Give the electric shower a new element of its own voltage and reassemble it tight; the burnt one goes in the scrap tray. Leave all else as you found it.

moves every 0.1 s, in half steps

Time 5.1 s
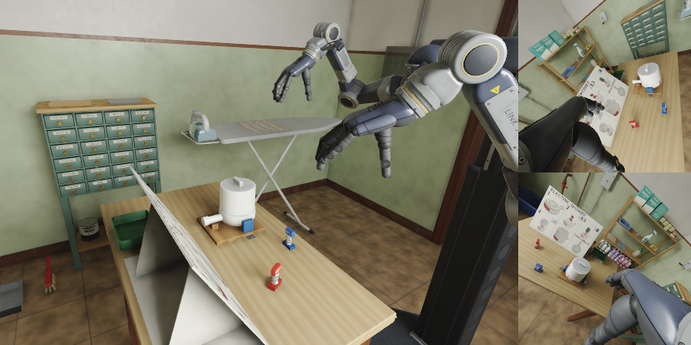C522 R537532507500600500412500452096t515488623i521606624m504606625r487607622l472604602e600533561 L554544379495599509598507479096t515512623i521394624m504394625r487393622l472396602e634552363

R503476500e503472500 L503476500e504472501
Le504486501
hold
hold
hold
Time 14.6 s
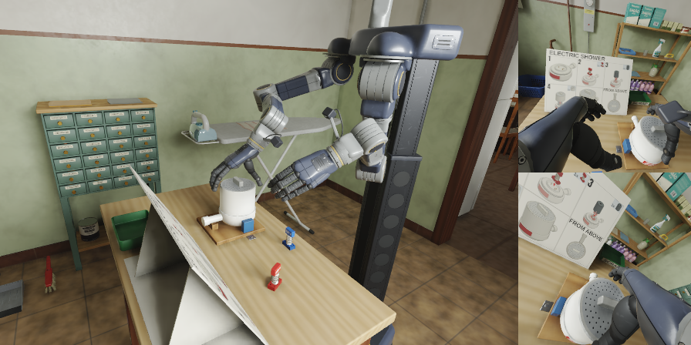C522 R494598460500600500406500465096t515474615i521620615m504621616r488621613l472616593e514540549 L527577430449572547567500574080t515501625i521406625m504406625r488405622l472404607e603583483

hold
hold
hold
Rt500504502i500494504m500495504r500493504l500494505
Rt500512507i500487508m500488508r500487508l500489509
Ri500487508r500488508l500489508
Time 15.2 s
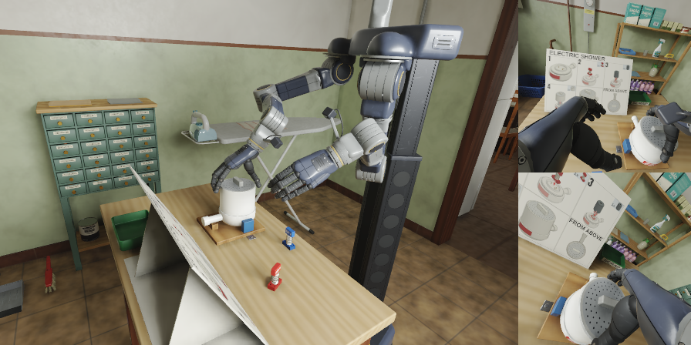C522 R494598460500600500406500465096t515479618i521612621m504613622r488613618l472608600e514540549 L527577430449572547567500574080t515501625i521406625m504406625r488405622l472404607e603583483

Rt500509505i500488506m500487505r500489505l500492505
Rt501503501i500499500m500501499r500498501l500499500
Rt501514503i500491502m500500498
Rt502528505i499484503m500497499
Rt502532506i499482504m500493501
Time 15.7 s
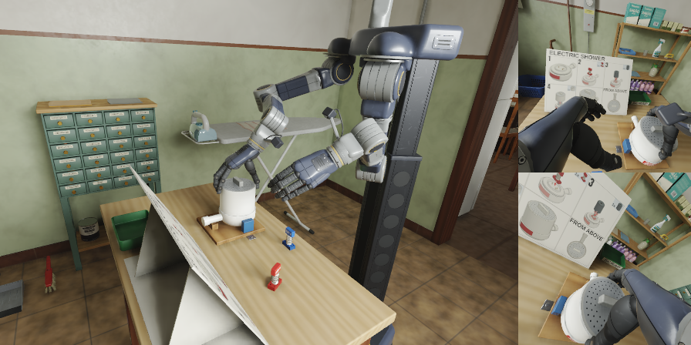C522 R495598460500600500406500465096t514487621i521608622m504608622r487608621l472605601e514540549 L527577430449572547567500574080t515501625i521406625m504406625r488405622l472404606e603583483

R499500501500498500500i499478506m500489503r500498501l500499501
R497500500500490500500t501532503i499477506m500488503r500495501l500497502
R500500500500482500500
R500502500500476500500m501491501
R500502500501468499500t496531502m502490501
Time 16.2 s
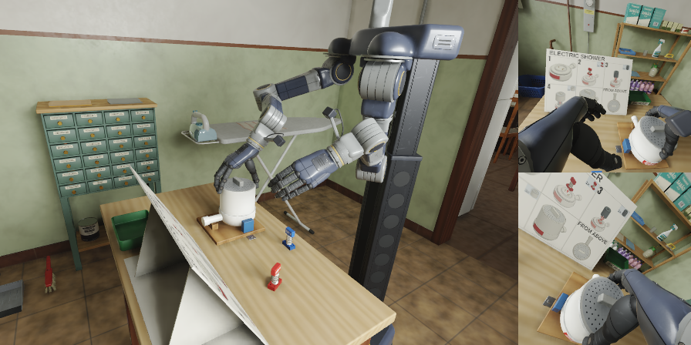C522 R494597461500600499411499455096t519487622i519609622m502607624r487604622l472602603e513540552 L528577431448572547567500574080t515501625i521406625m504406625r488405622l472404606e603583483

R501502499501462499500e493490526 L501500499
R501502499501452499500t493531502i501474506m503489501r500494501
R501502499501432499500
R501502499501420499500t492530502i502474506e491486536
R501502499500432500500
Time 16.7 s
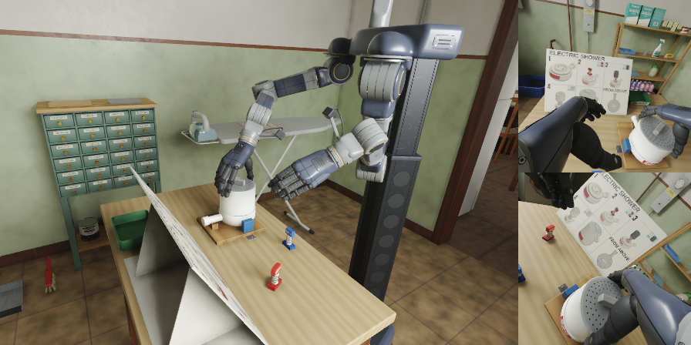C522 R495597461500600500445500417096t516487622i521610622m503608624r488604622l472602603e511537561 L528577431449572547567500574080t515501625i521406625m504406625r488405622l472404606e603583483

R500502497500454500500
R500502497500476500500
Rt495526502i500479505m502490501
Rt495518502i499483505m501493501r500495501
Rt495514501i499485505
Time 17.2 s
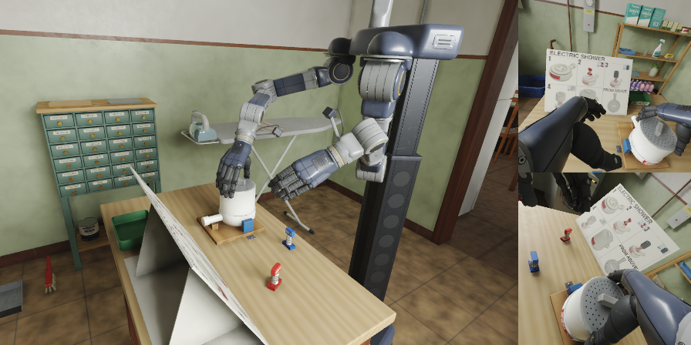C522 R495597461501600500463501407096t515486622i522610622m504609624r488605621l472602603e511537563 L528577431448572546567500574080t515501625i521406625m504406625r488405622l472404606e603583483

Rt496508501i499489504m501495501r500497501
Rt499503501i500496502m500498501r500499500
R501502496t499499500i500499500m500501499r500501500l500501499
R500500497500500500500t500499500i500501499m500503498r500503500l500503499e497492497
R501496499t501500500i500503498m500504497r500504499l500504498
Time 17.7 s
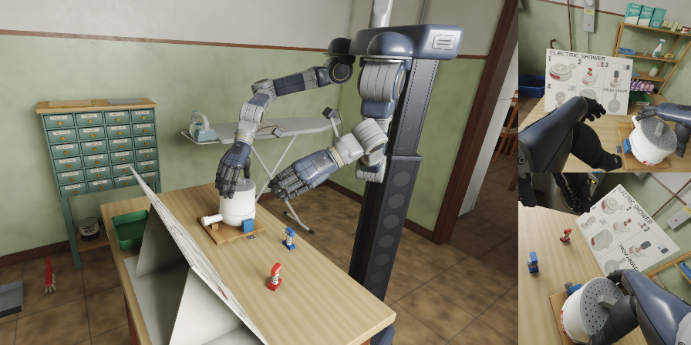C522 R495597461501600500463500407096t514480620i522612621m504610623r488606621l472603602e511536563 L527577430449572547567500574080t515501625i521406625m504406625r488405622l472404607e603583483

R499482501497500503500t501500500i500504497m500505497r500506498l500505497
R496470504494500503500t500493495i500508494m500509494r500508495l500510493
R495464506493500502500t499492494i500504497m500506497r500509495l500508494
R497466506493500502500t500496496i500501499m500502499r500506496l500505496
R499480504t500501500
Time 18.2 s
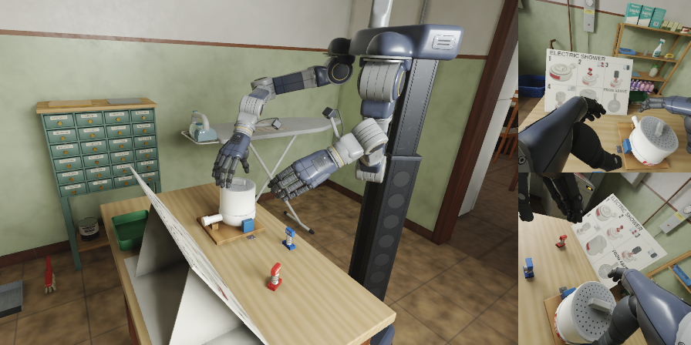C522 R493590461499600495463495407096t515474615i522618617m504618618r488617616l472614595e510534566 L527577430449572547567500574080t515501625i521406625m504406625r488405622l472404606e602583483

Rt503503501i499498501
Rt502502501
Rt500501501
Rt498504502i500496503m500495503r500495503l500496504
R504498498t499511507i500489507m500488507r500488506l500490508
R504498496t500511506i500489507r500488506l500490507
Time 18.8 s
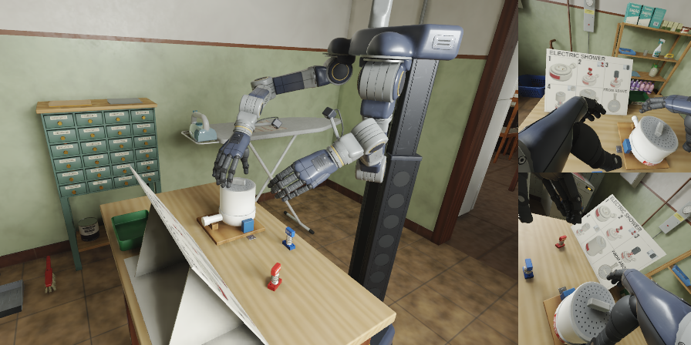C522 R493590461499600495463495407096t515483621i521611622m504610623r488610619l472607600e510534566 L527577430449572547567500574080t515501625i521406625m504406625r488405622l472404606e603583483

R500498494i500486505m500488503r500489504l501491506
R494498492t500511502i500487502m500488500r500491501l501492504
R493498490t500512502m500488500r500488500l500494503
R493500490t500509501i500494500m500489500r500489500l500495502
R490500493t500506500i500495500m500494500r500495500l500499501
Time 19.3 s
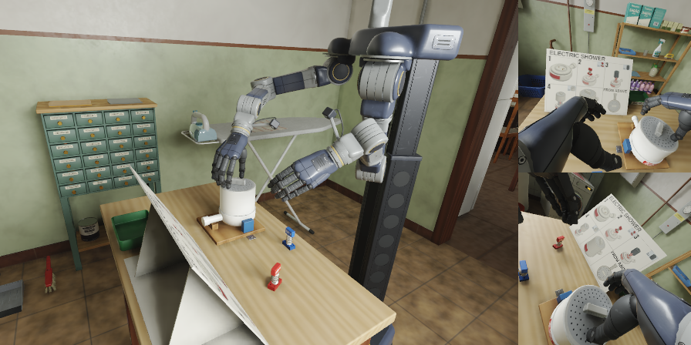C522 R491590458499600495463495407080t516498625i521594625m504592625r488593622l472597606e510534563 L527577430449572547567500574080t515501625i521406625m504406625r488405622l472404606e603583483

R486498492t499504500i500494500m500496500r500496500
R484498491t499504500l500495502
R483498489t500501500i500499500l500496502e499494483
R478498485500506500500t500509500i500496500m500497500l500495502e499490477
R479498481500514500500t500502500i501500500m500500501l500498501
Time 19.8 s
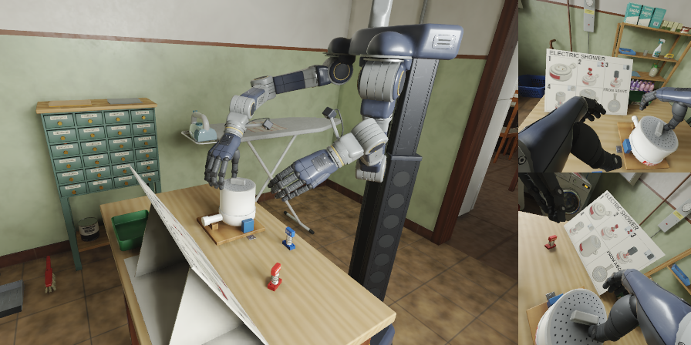C522 R486590455499600496460496408070t515503624i521588625m504588625r488590622l472592608e510533559 L527577430449572547567500574080t515501625i521406625m504406625r488405622l472404606e603583483

R486498476499516501500t500507500i500496500m500498500
R493498472499516501500t500502500i500502500m500501500
R503498470499516501500t500504500
R512498473499516501500
R523496481500514500500t503505500
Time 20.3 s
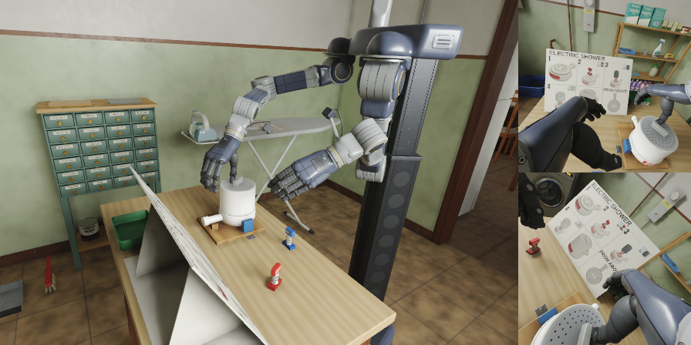C522 R485590449498600496447495415072t511502624i521589625m504589625r488590622l472591608e511532551 L527577430449572547567500574080t515501625i521406625m504406625r488405622l472404606e603583483

R531496490500516500500t505505501
R534496499500516500500t507504501e500494497
R534498510500516500500t508500501e497494503
R529500522499516501500t507497500
R521500530500516500500t505495500
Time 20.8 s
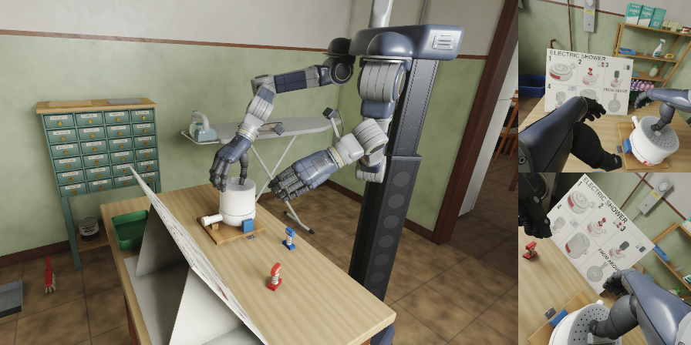C522 R492589450497600496436495423063t518511625i521589625m504589625r488590622l472591608e510531551 L528577430448572547567500574080t515501625i521406625m504406625r488405622l472404606e603583483

R510500536500516500500t502493500
R500500538500516500500t500492500
R489500539500516500500t497492500
R480498533500516500500t496493499
R473498527500516500500t494494499
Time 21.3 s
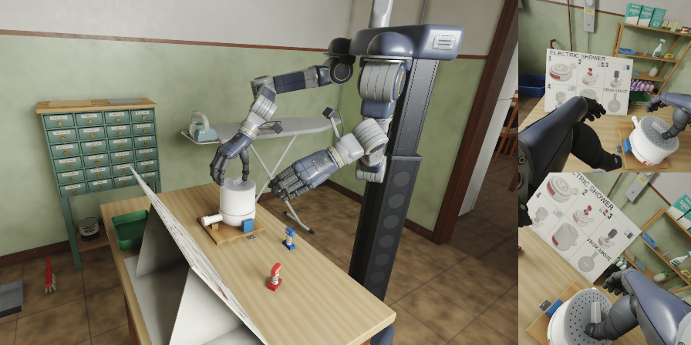C522 R489589459497600496425495434072t520503625i521589625m504589625r488590622l472591608e510532557 L528577430449572547567500574080t515501625i521406625m504406625r488405622l472404606e603583483

R470498518500514500500t493496499e497492503
R466498507501514501500t493499499
R466496499501514501500t493502500
R471496490500516500500t493504500
R479498481500514500500t495505500
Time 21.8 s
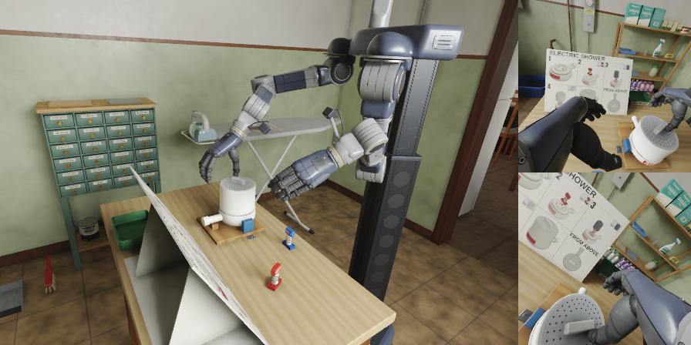C522 R481589459496600497416495446076t512498624i521589625m504589625r488590622l472591608e510531554 L527577430449572547567500574080t515501625i521406625m504406625r488405622l472404606e602583483

R491498475500514500500t498506500
R499496475499516501500t500507501
R510496474499516501500t503507501
R519498477499514501500t505506501
R529498483500514500500t507506501
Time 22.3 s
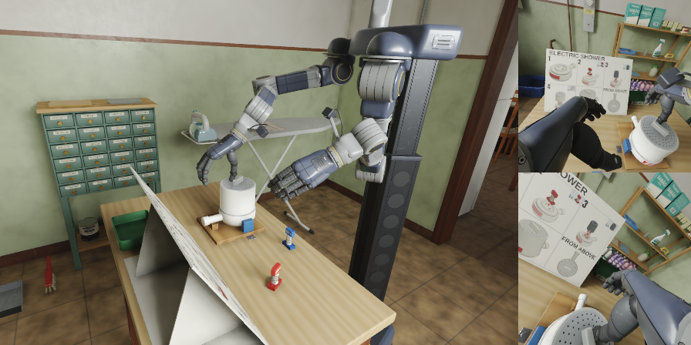C522 R481589453495600498410495457069t507506624i521589625m504589625r488590622l472591608e512531545 L527577430449572547567500574080t515501625i521406625m504406625r488405622l472404606e602583483

R534498493500516500500t509503501
R537498501500516500500t510498501e504496487
R537500513500516500500t508495500
R532500524500516500500t506492500
R524502533500514500500t502491500
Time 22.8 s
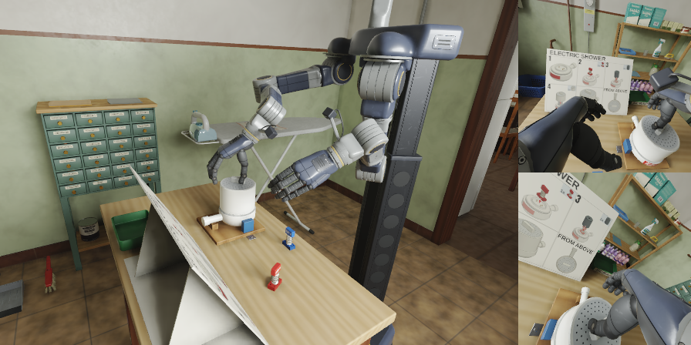C522 R489588455495600498404495472064t521510625i521589625m504589625r488590622l472591608e512531543 L528577430449572547567500574080t515501625i521406625m504406625r488405622l472404606e603583483

R511500538500514500500t499490500
R500500541500516500500t496491499
R490500537500516500500t495493499
R483498533500514500500t493495499e495496514
R483498525501514499500t492498499
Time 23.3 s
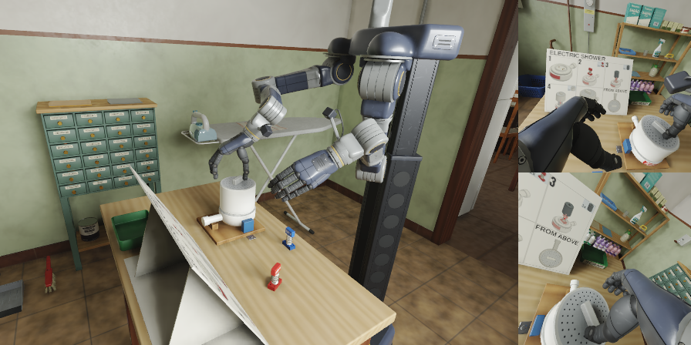C522 R487588464495600499401495485075t521499624i521589625m504589625r488590622l472591608e511532547 L527577430449572547567500574080t515501625i521406625m504406625r488405622l472404606e603583483

R487498518500516500500t492501500
R502498513500514500500t493503500
R519498512500512500500t495504500
R535498503500508500500t498505500
R541500491t502504500
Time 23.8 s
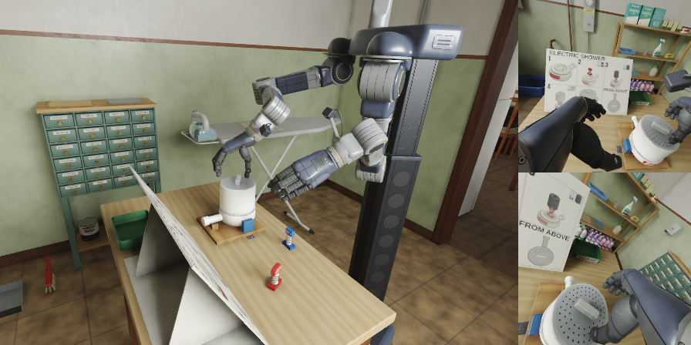C522 R489588467495600499400495497072t512502624i521589625m504589625r488590622l472591608e512533546 L527577430449572547567500574080t515501625i521406625m504406625r488405622l472404606e603583483

R533502479t503502501
R522504474
R511502483
R504500496e500492494
hold
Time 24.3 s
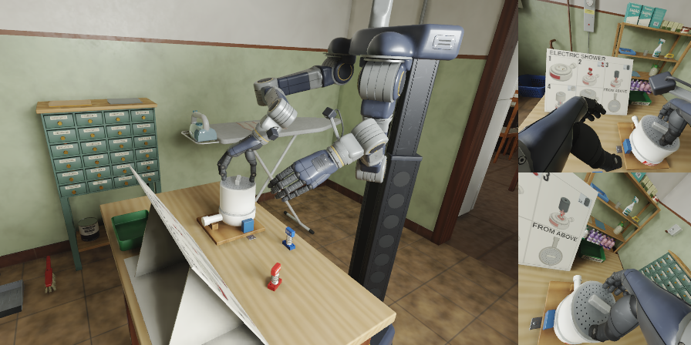C522 R494589462495600500400495497070t514504625i521589625m504589625r488590622l472591608e514533541 L527577430449572547567500574080t515501625i521406625m504406625r488405622l472404607e603583483

hold
hold
Rt501499500i500499500m500499500r500499500l500499500
Rt501503500i500494500m500495500r500495500l500495501
Rl500494501
Ri500495500m500495500r500495500l500494500
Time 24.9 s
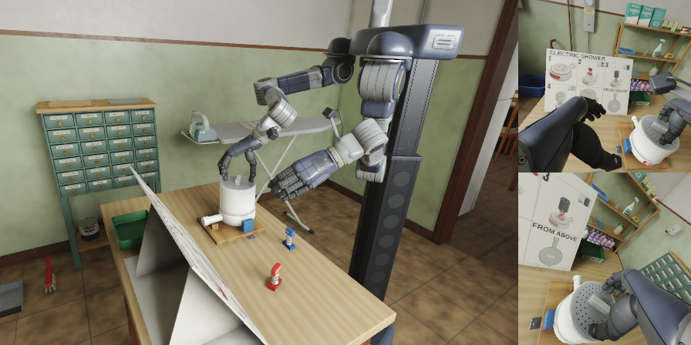C522 R494589462495600500400495497063t515506625i521584625m504585625r488586622l472586610e513533541 L527577430449572547567500574080t515501625i521406625m504406625r488405622l472404607e603583483

Rt500504500i500495500m500495500r500495500l500496500
Ri500495500m500495500r500495500l500496500
Rt500504500i500495500m500495500r500495500l500495500
Rt500504500i500495500m500495500r500495500
Rt500504500i500495500m500495500r500495500l500496500
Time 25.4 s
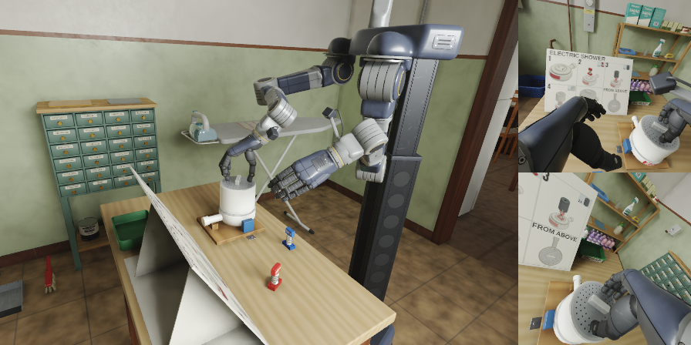C522 R494589462495600500400495497051t515511625i521577625m504577625r488579622l472579609e513533541 L527577430449572547567500574080t515501625i521406625m504406625r488405622l472404606e603583483

Rt500504500i500495500m500495500r500495500l500495500
Rt500504500i500495500m500495500r500495500
Rt500505500i500495500m500495500r500495500l500496500
Rt500505500i500495500m500495500r500495500l500495500
Rt500505500i500495500m500495500r500495500l500495500
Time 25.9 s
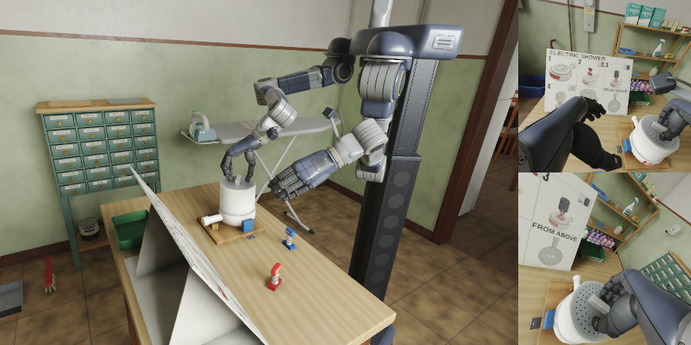C522 R494589462495600500400495497037t515518625i521569625m504570625r488571622l472572609e513533541 L527577430449572547567500574080t515501625i521406625m504406625r488405622l472404606e603583483

Rt500506500i500495500m500495500r500495500l500495500
Rt500506500i500495500m500495500r500495500l500495500
Rt500506500i500495500m500495500r500495500l500495500
Rt500506500i500495500m500495500r500495500l500495500
Rt500506500i500495500m500495500r500495500l500494500
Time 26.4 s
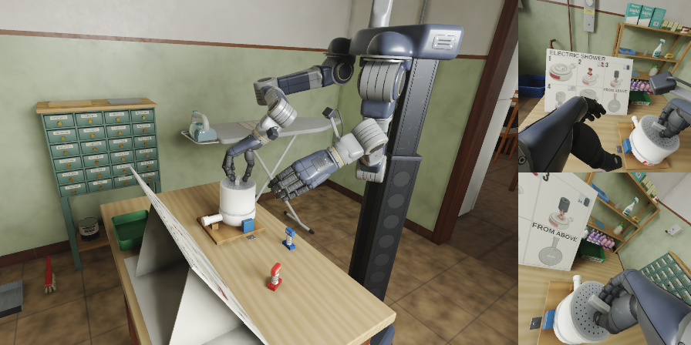C522 R494589462495600500400495497021t515526625i521562625m504562625r488563622l472564609e513533541 L527577430449572547567500574080t515501625i521406625m504406625r488405622l472404606e603583483

Rt500506500i500495500m500495500r500495500l500494500
Rt500506500i500495500m500495500r500495500l500494500
Rt499506500i500495500m500495500r500495500l500494500
Rt499506500i500500499m500497500r500495500l500494500
Rt500505498i500497499m500499499r500494500
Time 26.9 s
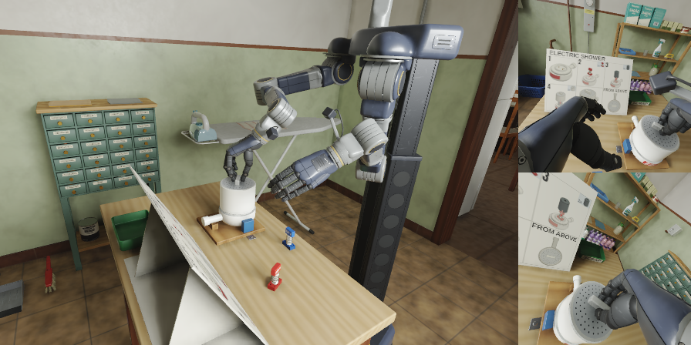C522 R494589462495600500400495497011t515532625i521559626m504557626r488556622l472555609e513533541 L527577430449572547567500574080t515501625i521406625m504406625r488405622l472404607e603583483

Rt501512496i500493498m500497498l501498500
Rt502517494i499489497m500495497
Rt502517494i499489496
R501498501500492500500t502518494i499488496m500493497r500498500l500499500
R501498501500482500500
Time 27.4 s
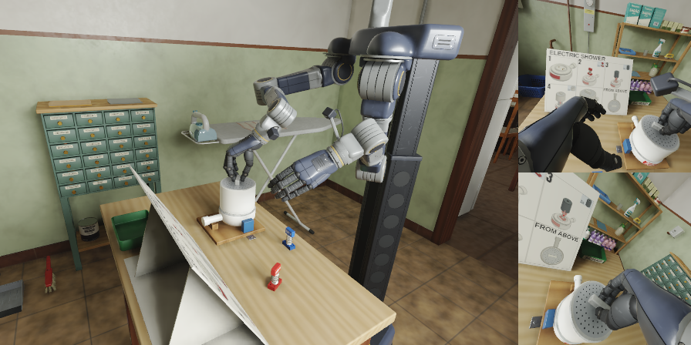C522 R494589462495600500400495493009t516534624i521558626m504557625r488551622l473553610e513533542 L527577430449572547567500574080t515501625i521406625m504406625r488405622l472404606e603583483

R501498501499464501500
R501496501499446501500t501518494m500495498
R500496500500438500500e484490561
R500494500500436500500
R500494500500436500500
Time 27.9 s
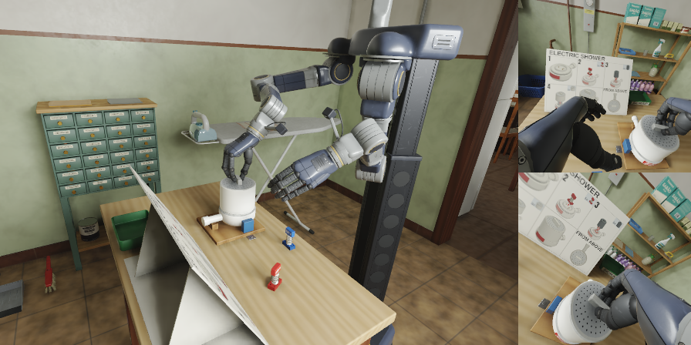C522 R493589462496600497417495444009t516533625i521558626m504556625r488550622l473553609e510532555 L527577430449572547567500574080t515501625i521406625m504406625r488405622l472404606e603583483

R500494500500436500500e492486553
R500492500499440499500
R501490499499446499500
R500486500499456501500e497484521
R500480500499466501500
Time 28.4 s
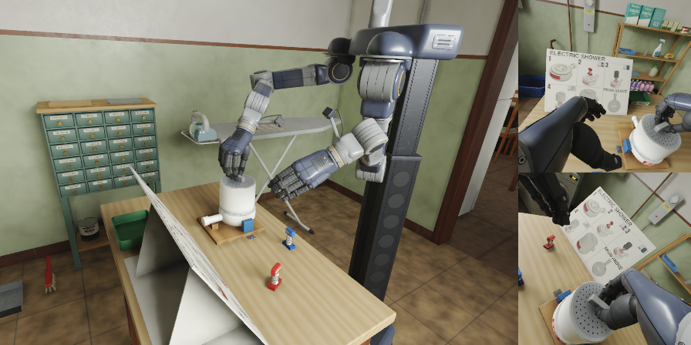C522 R493587461497600495453495412009t516534624i521558626m504557625r488550622l473553609e508528565 L527577430449572547567500574080t515501625i521406625m504406625r488405622l472404606e603583483

R501470501500480500500
R503460503500492500500t500517494
R503446503
R503434503e494462500
R503434500e496462499
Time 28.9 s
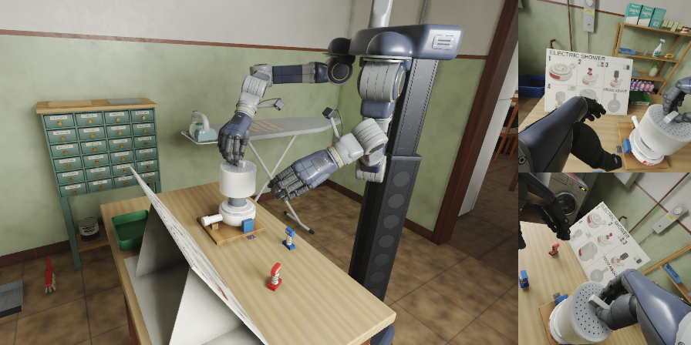C522 R493575462498600495459495409009t515534624i521558626m503557626r488550622l473553609e507521567 L527577430449572547567500574080t515501625i521406625m504406625r488405622l472404606e603583483

R503444500e497472500 Le499500499
R501464501e499484499
R503486503e500496500
Re500500500
hold
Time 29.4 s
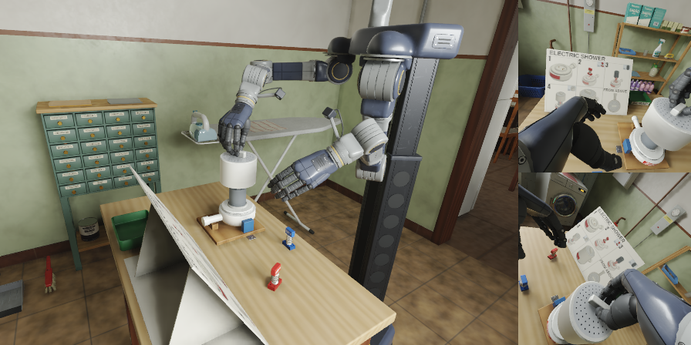C522 R493568462498600495459495409009t515534624i521558626m503557626r488550622l473553609e507517567 L527577430449572547567500574080t515501625i521406625m504406625r488405622l472404606e603582483

R501498501
R496496510 L493500510
R485498525497500503500 L480502522
R474498546493500507500 L465504538500502500500
R460498567492500512500e510510572 L450508554
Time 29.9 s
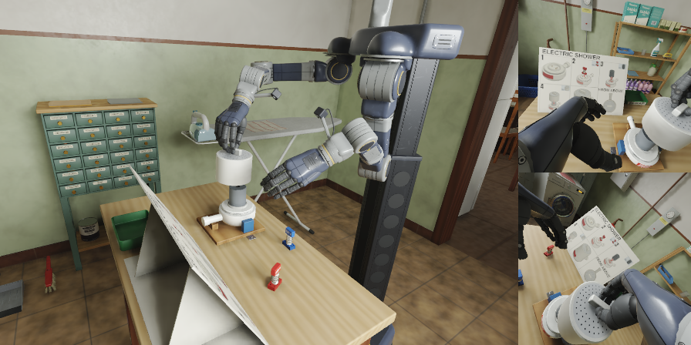C522 R488567468494600492459490409009t515534624i521558626m503557626r488550622l473553609e507519572 L521578436449572547568500574080t515501625i521406625m504406625r488405622l472404606e605582484

R452498578492498514500e515504582 L439510563
R451500583491498513500 L436510566
R450502584491500513500 L439516560
R448504583491500516500 L445528553
R455522573488500519500e538534571 L458534543
